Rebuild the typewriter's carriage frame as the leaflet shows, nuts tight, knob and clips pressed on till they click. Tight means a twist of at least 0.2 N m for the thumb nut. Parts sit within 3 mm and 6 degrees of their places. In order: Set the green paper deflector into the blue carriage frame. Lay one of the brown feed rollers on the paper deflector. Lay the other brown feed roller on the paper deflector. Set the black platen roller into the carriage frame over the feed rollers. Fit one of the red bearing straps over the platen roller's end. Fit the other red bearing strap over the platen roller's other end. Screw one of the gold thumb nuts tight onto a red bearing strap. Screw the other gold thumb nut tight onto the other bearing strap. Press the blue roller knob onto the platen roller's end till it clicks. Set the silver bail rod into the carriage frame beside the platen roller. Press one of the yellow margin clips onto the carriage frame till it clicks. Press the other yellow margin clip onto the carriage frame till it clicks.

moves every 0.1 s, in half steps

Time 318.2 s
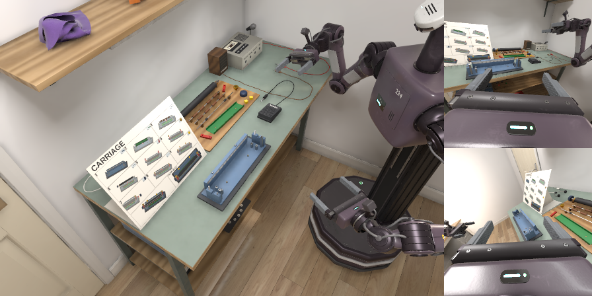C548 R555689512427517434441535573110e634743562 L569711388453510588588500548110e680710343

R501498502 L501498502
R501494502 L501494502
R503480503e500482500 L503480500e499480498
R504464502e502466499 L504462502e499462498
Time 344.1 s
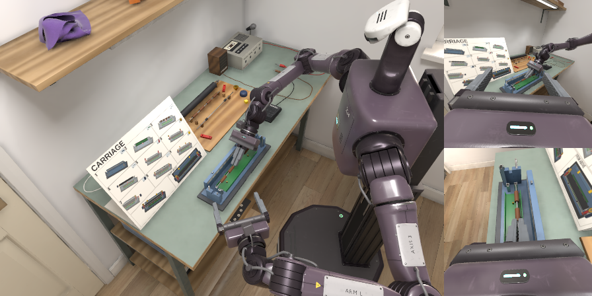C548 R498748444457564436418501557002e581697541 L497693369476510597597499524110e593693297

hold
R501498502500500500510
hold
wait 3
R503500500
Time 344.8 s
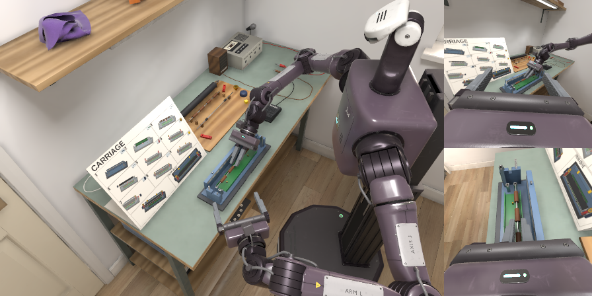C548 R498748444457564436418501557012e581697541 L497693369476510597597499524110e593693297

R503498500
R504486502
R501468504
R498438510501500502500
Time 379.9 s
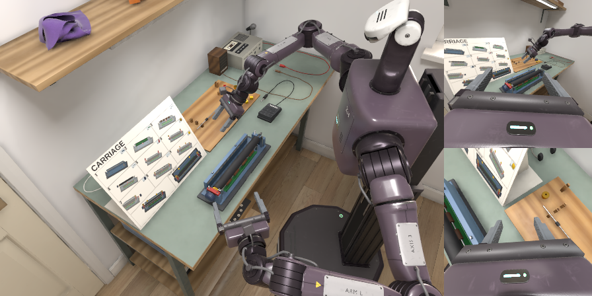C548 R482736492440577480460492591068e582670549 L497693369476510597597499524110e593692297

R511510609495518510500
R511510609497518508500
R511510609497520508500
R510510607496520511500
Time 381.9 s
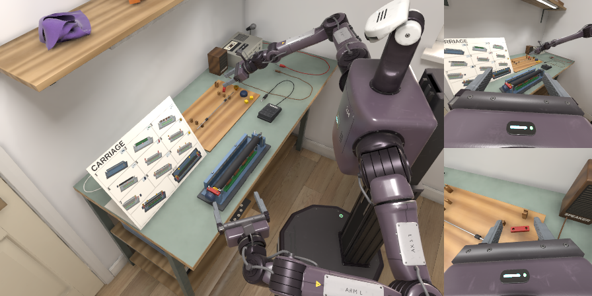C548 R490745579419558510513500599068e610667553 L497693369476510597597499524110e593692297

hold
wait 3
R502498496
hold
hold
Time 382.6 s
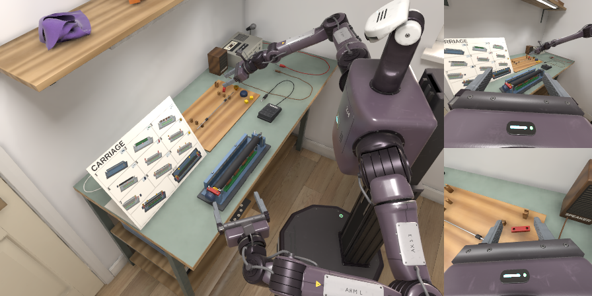C548 R490745578419558510513500599068e610667553 L497693369476510597597499524110e593692297

R502498499
hold
R502502499
R500526503
R498550504
R498550501
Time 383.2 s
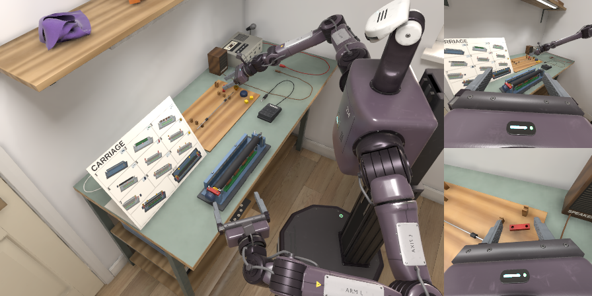C548 R490751579419558510513500599068e607669553 L497693369476510597597499524110e593692297

R500534500500502503500
R503516500
hold
hold
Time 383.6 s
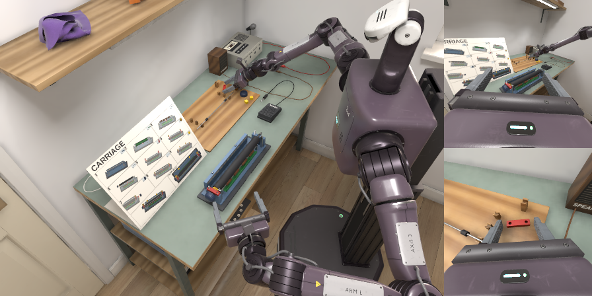C548 R490756579418557511514500599068e605671553 L497693369476510597597500524110e593692297

R502498499500500500460
R500498500500500500460
R500498500500500500460
hold
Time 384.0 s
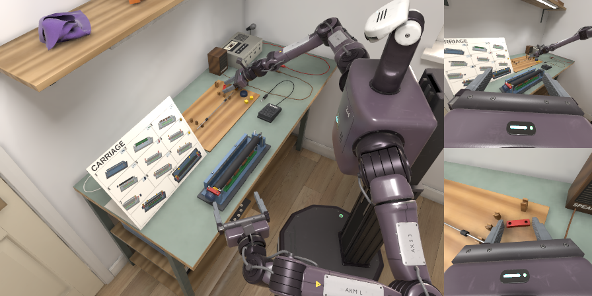C548 R490756579419557511514500599054e605671553 L497693369476510597597499524110e593692297

R502498499500500500460
R503498497500500500490
R502498499500500500490
R502498499500500500490
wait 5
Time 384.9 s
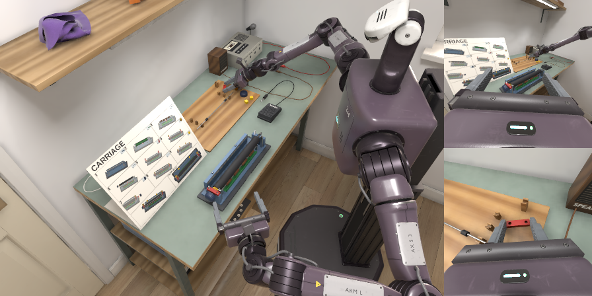C548 R490756579419557511513500599051e605671553 L497693369476510597597499524110e593692297

R502484499
R503468497
R507446484500494500500
R513436463500488500500
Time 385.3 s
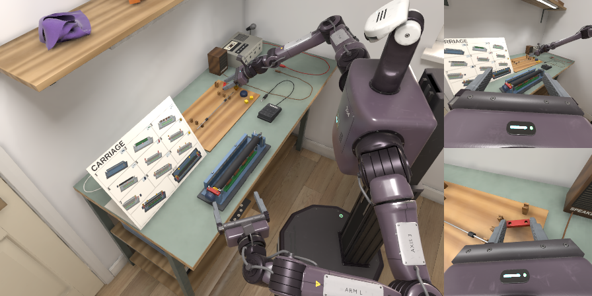C548 R490750577418557509512501599051e608668553 L497693369476510597597499524110e593692297

R522448434500480500500
R531468407500470500500
R535480396500466500500
R535484394500466500500
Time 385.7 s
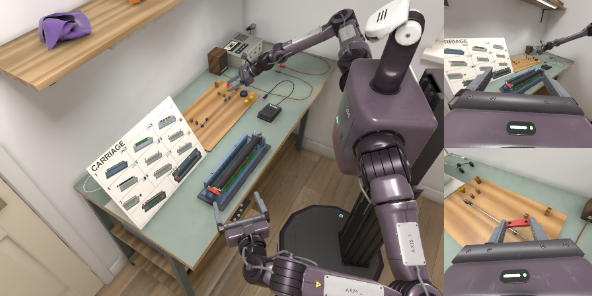C548 R496741559418557493492500600051e618662552 L497693369476510597597499524110e593692297

R535484394500466500500
R535482394500468500500
R538482394500468500500
R538484394500466500500e520494496
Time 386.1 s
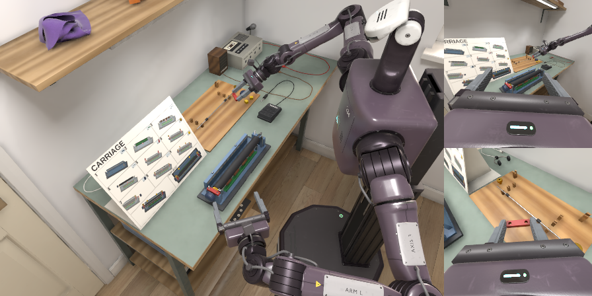C548 R503738539422557476471500596051e623658551 L497693369476510597597499524110e593692297

R537482395498466501500
R537482395498466501500
R541486397500466500500
R539486395500466500500
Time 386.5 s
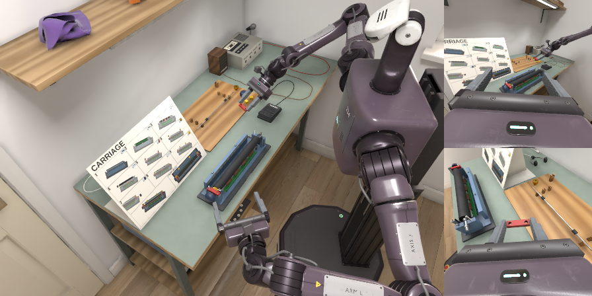C548 R512734512432557454444500583051e626657550 L497693369476510597597499524110e593692297

R539490395500466500500
R542494395500466500500
R541496397500468500500
R539498404500470500500
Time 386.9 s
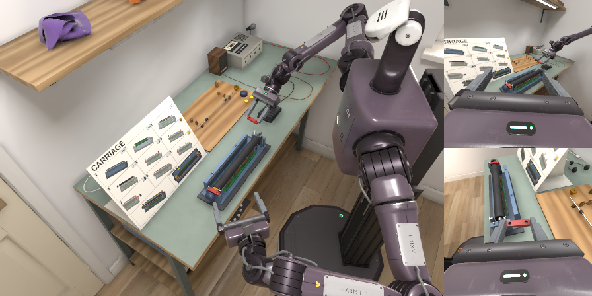C548 R521733489445557439425499566051e624657551 L497693369476510597597499524110e593692297

R528502434500478500500
R515506466500488500500
R507506484500494500500
R505504490
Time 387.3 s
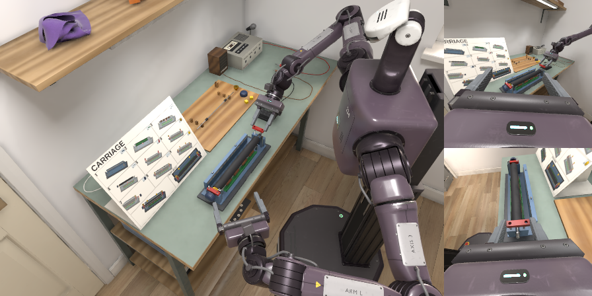C548 R525734479453557433418499558051e621659552 L497693369476510597597499524110e593692297

R505502496500498500500
hold
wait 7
R501500502
hold
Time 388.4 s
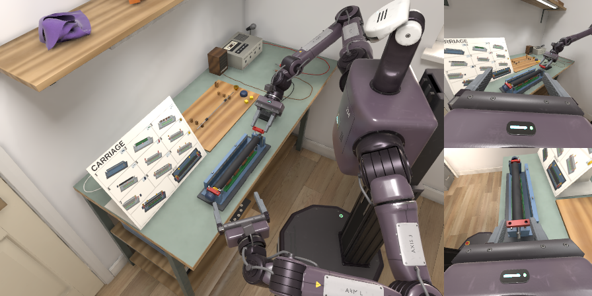C548 R525735478453558433418499557051e620659552 L497693369476510597597499524110e593692297

R503500500
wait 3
R503500500497502500500
R503502497
R503504497
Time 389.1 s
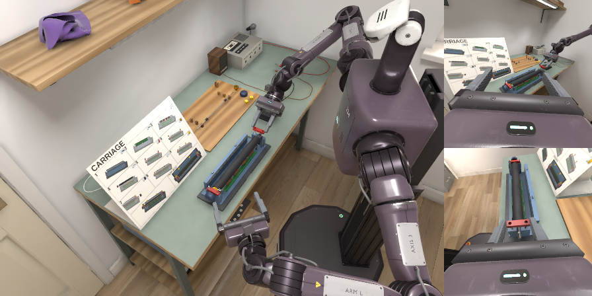C548 R525735478453557432418500557051e620659552 L497693369476510597597499524110e593692297

R502506499
R501508502
R503510500
R503510500
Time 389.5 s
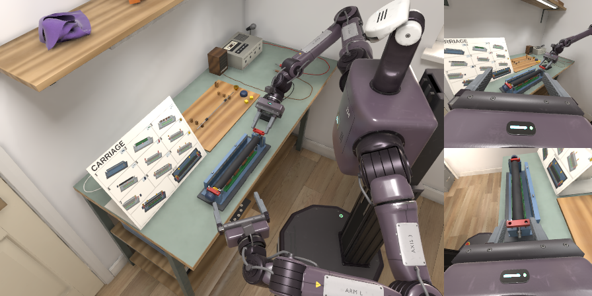C548 R525737478453557432418500557051e620660552 L497693369476510597597499524110e593692297

R502510499
R502508499
R501508502
R501510502
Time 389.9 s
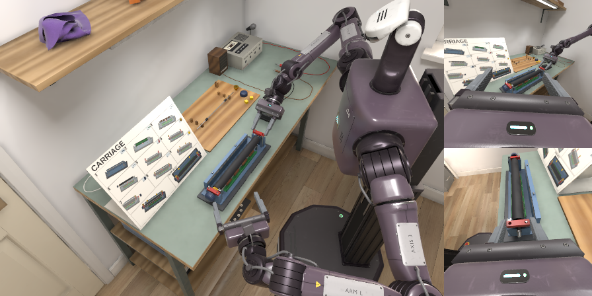C548 R525739478453557432418500557051e618661552 L497693369476510597597499524110e593692297

R503510500
R503508500
R503508500
hold
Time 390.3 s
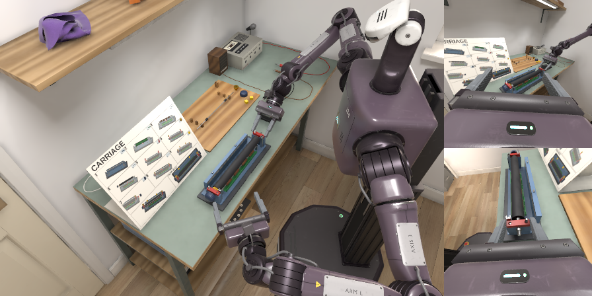C548 R525741478453557432418500557051e618662552 L497693369476510597597499524110e593692297

hold
R503502500502500499510
R503502500502500499509
R503502500500500500500
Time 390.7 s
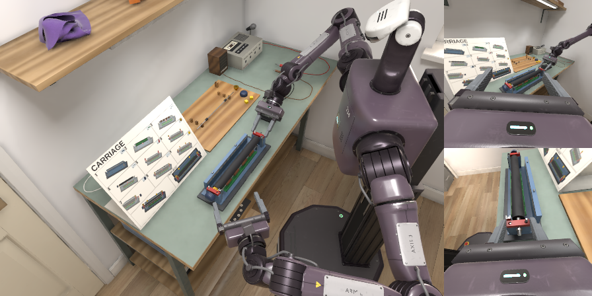C548 R525741478453557432418500557051e617662552 L497693369476510597597499524110e593692297

hold
R500500500
hold
R501496502
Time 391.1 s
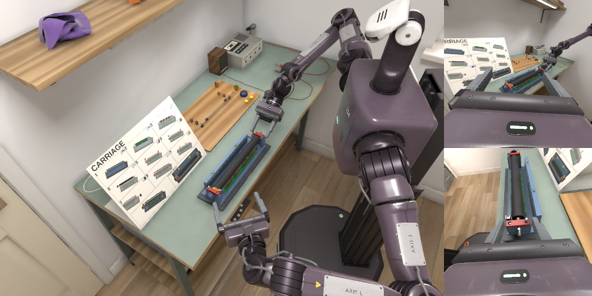C548 R525742478453557432418501557060e617662552 L497693369476510597597499524110e593692297

R503486500
R501472504502500499500
R495464531508504494500
R487464561512510487500
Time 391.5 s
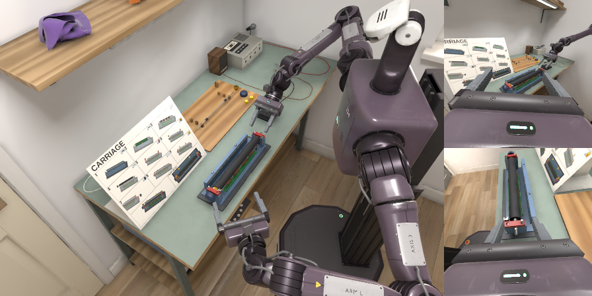C548 R524736483454561436419501559060e620660552 L497693369476510597597499524110e593692297

R482480587516512481500
R479500602517514477484
R476510607519514476500
R478514606520514477500
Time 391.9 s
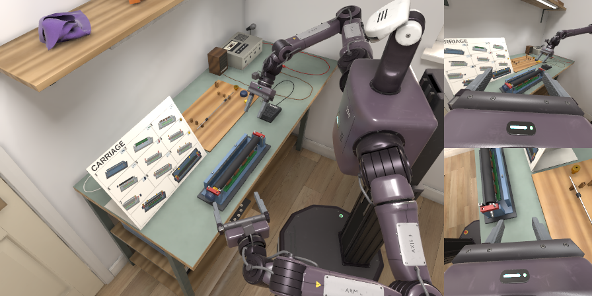C548 R519736505459576450427506568060e620659552 L497693369476510597597499524110e593692297

R479514608520514477500
R480514606522516476500
R479514605522516476500
R479516608522514476500
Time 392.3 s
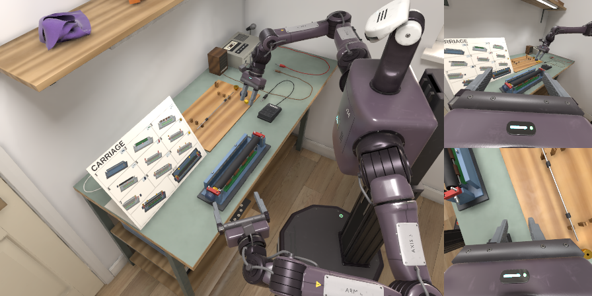C548 R514739529469589467437507577044e611664553 L497693369476510597597500524110e593692297

R479516608522514476500e429526500
R479514608522514476500e420518495
R479512608522514476500
R482516605522514476500e412506483
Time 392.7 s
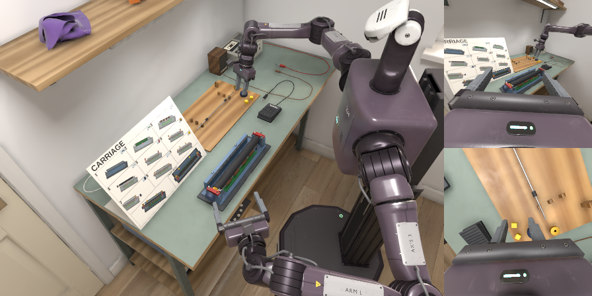C548 R509742553484597483447506584044e594669552 L497693369476510597597499524110e593692297

R482518602522514476500e404486477
R482512599523514478500e396472471
R485504581520510483500e412478468
R493502553512506490500e437486472
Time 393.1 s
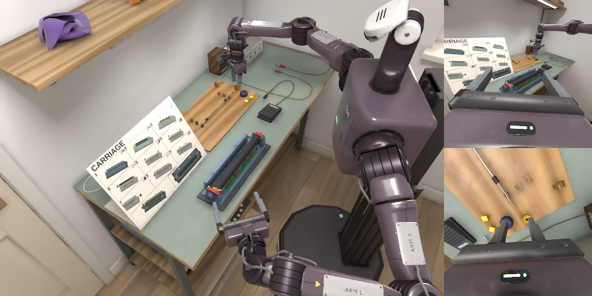C548 R505745572498600497455502589044e575665546 L497694369476510597597499524110e594692297

R498502531509504495500e459492483
R499498517506502498500e473494487 Le496496498
R501500510e481496490
Re489498493
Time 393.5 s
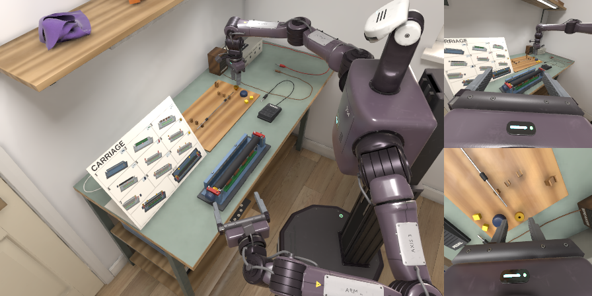C548 R505745576500600500456500590044e569663543 L497693369476510597597499524110e594692297

R500498500
R502500499502500499500
hold
hold
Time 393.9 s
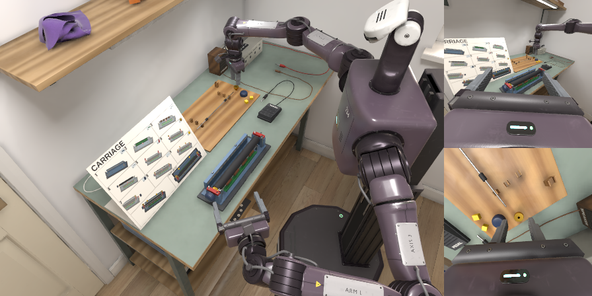C548 R505745576501600501456500590044e569663543 L497693369476510597597499524110e593692297

hold
hold
R503498497
R505498496
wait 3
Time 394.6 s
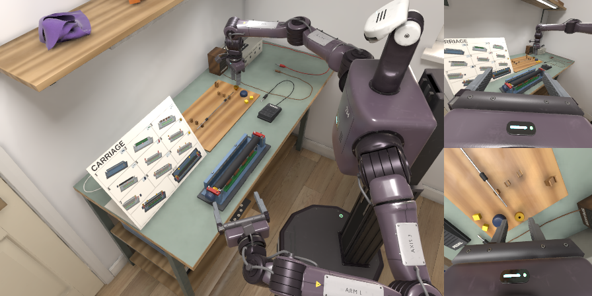C548 R505745576501600501456500590044e569663543 L497693369476510597597499524110e593692297

R504526502498500501500e492506497
R505552503e490510495
R505550503e493510495 Le496494498
R503534500
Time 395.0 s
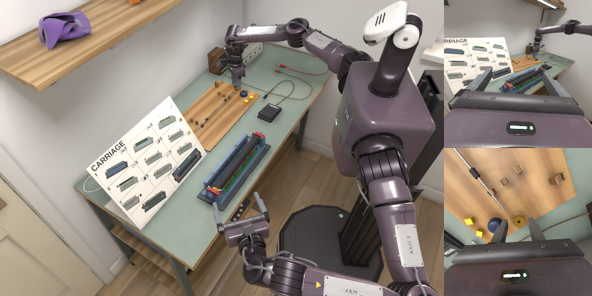C548 R505753576500600500456500590044e568665543 L497693369476510597597499524110e593693297

R504518499
R504506499
hold
R502498499501500502460
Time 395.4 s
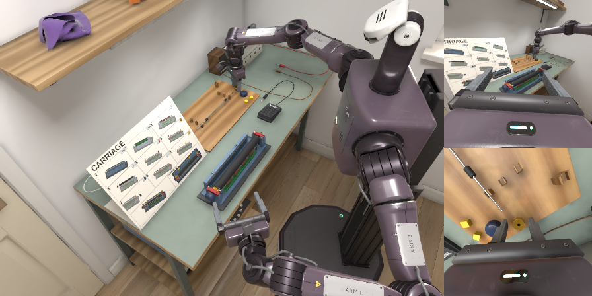C548 R506756576500600500456500590044e568665542 L497693369476510597597499524110e594692297

R502498499501500502460
R504498499500500500460
R503498497500500500462
R502498499
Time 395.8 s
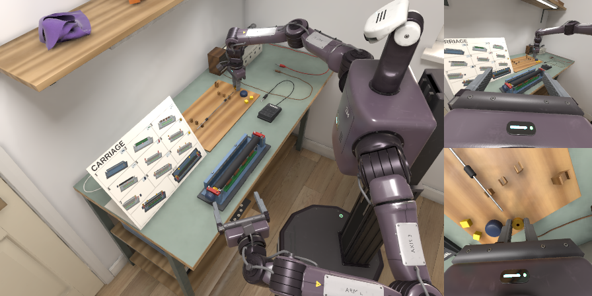C548 R506756576500600500456500590024e568665543 L497693369476510597597499524110e594692297

hold
hold
hold
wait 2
R503486497
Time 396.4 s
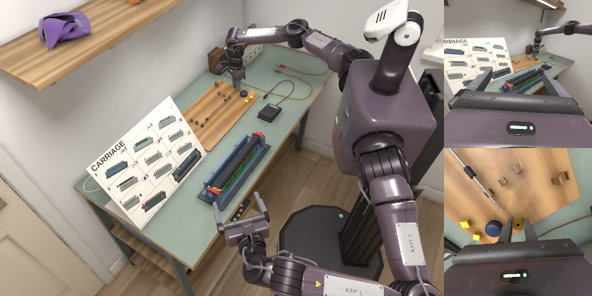C548 R506756576500600500456500590024e568665543 L497693369476510597597499524110e594692297

R502470496
R505446485500496500500
R508432467500494500500e527460513
R512446437500490500500e537454516
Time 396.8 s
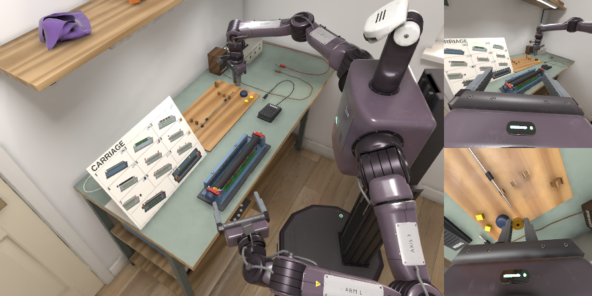C548 R506744571499600501453499588024e573660545 L497693369476510597597499524110e594692297

R517470409499486498500e536470514
R521484398499486498500e530480511
R519486397497486500500e525486508
R519484397497484500500
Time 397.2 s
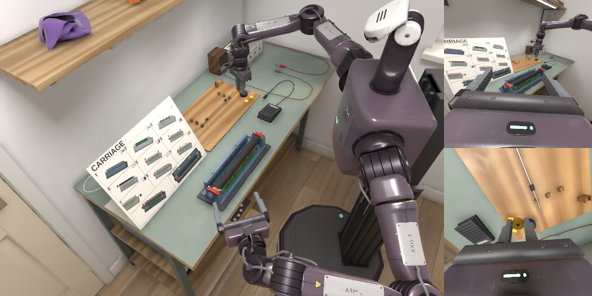C548 R510741549500600500444500583024e581654548 L497693369476510597597499524110e594692297

R519484397500484500500
R518484398500484500500e499488498
R518486398499484498500e489478493
R518484398499484498500e481480490
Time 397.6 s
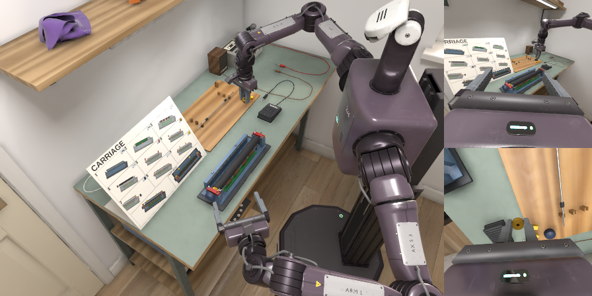C548 R513738529500600500435500576024e582652548 L497693369476510597597500524110e594692297

R518484398500484500500e478486490
R518484398498484501500e473474484
R518486398497484500500e466468479
R519484399499484498500
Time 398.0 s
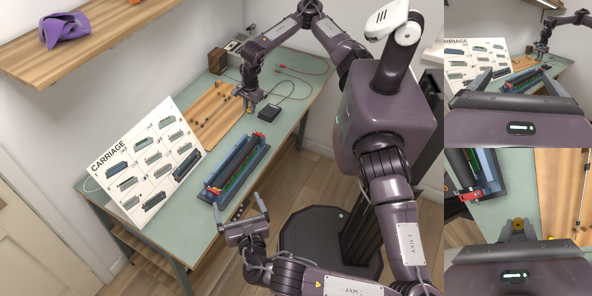C548 R518734503500600500425500566024e577646545 L497693369476510597597499524110e594692297

R519484399500484500500e456470470
R519488399500484500500e450468463
R519490408499486498500e452472462
R513500441497492500500
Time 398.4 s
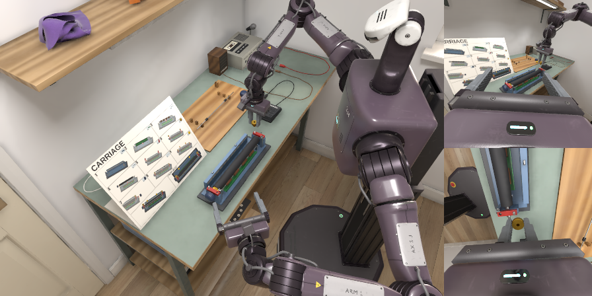C548 R521732482500600500418500557024e567640537 L497693369476509597597499524110e594692297

R505510475498496501500
R502512493
R502508499
hold
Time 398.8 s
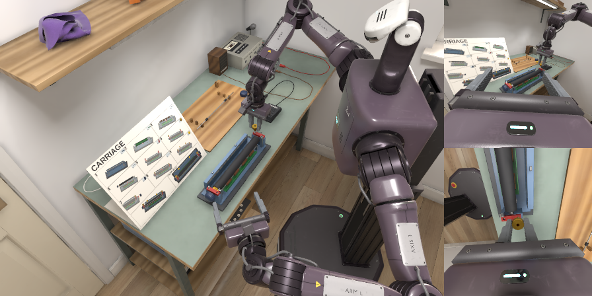C548 R521734480500600500418500557024e564640536 L497693369476510597597499524110e594692297

R503500500
hold
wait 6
R503500503
R501500504
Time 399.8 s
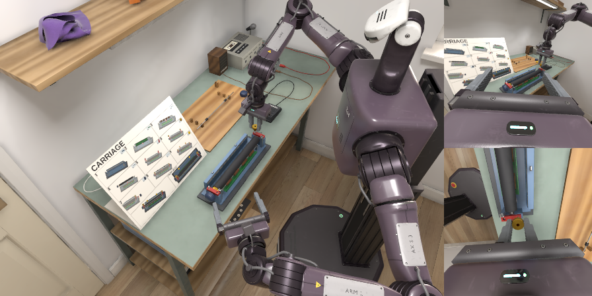C548 R521735481500600500418500557024e564641536 L497693369476509597597499524110e594692297

hold
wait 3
R503500503
R504504505
R503508503
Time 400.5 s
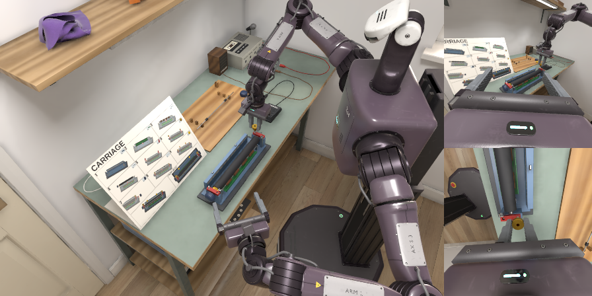C548 R521735481500600500418500557024e564641536 L497693369476509597597499524110e594692297

R501510502
R501510502
R501508502
R501508502
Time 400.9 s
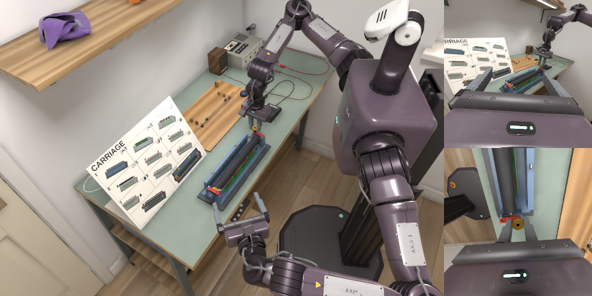C548 R521737481500600500418500557024e564642536 L497693369476510597597499524110e594692297

R503508503
hold
hold
hold
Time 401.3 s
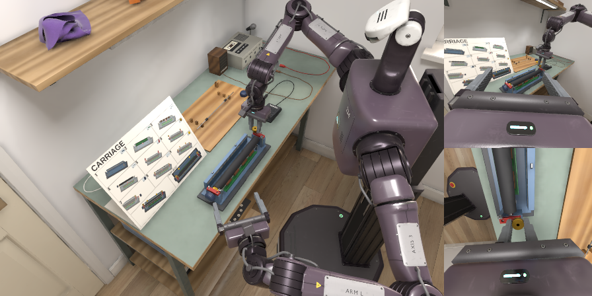C548 R521738481500600500418500557024e563642536 L497693369476509597597499524110e594692297

R501502502500516500500
R501502502500538500500
R501502502500566500500
R501502502500590500500e497506500
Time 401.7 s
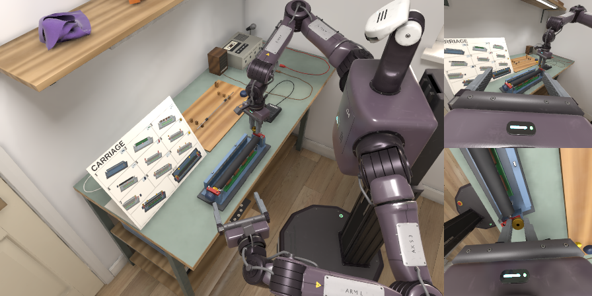C548 R521738481500600500444500583024e563644536 L497693369476509597597499524110e593692297

R501502502500602500500
R501502502500602500500
R503502503499602498500
R501502502497602500500e500492497
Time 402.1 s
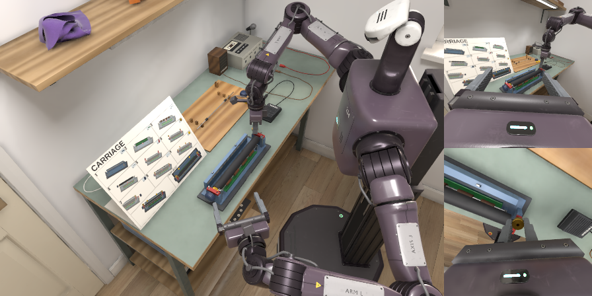C548 R521738481500600500518500598024e563646537 L497693369476509597597499524110e593692297

R501502504500602500500
R501502504500602500500
R501502504500604500500e498510501
R501502504500602500500e497496497
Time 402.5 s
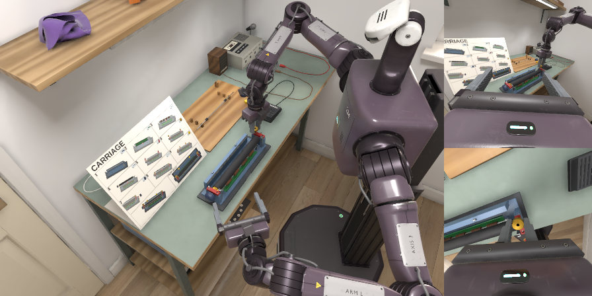C548 R521738481500600500582500558024e563646537 L497693368476509597597499524110e593692297

R501502504500602500500e496488493
R501502504500602500500
R501502504500602500500
R501502504500602500500e497506500
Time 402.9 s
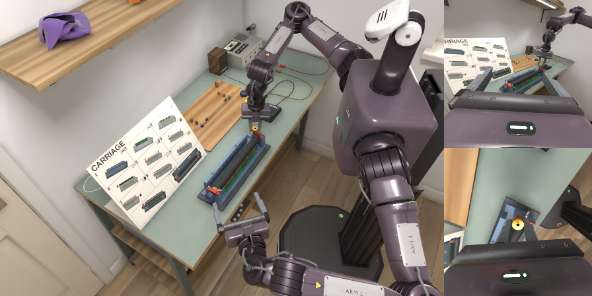C548 R521738481500600500599500484024e563645537 L497693369476509597597499524110e593692297

R503502503500602500500e496488493
R503502503500602500500
R503502503500602500500e497506500
R503502503500602500500
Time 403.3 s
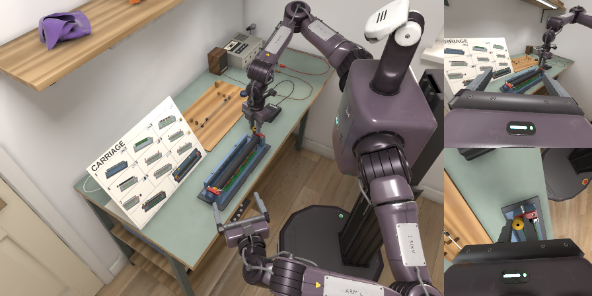C548 R521738481500600500559501419024e563645537 L497693369476510597597499524110e593692297

R503502503500602500500e496500498
R503504503499598498510e497492497
R503504503499576498509
R503502503500546500500
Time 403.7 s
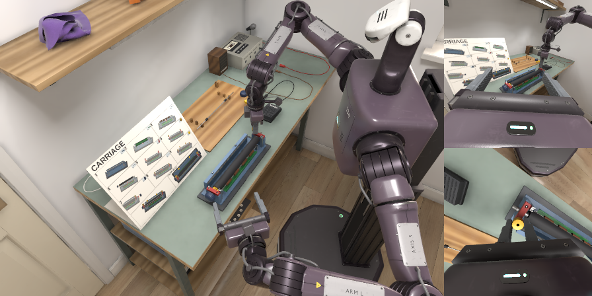C548 R521738481500600500500500400024e563645536 L497693369476509597597499524110e594692297

R503502503500508500500
R503502503500472500500e498492494
R504500502500436500500
R503498500500410500500
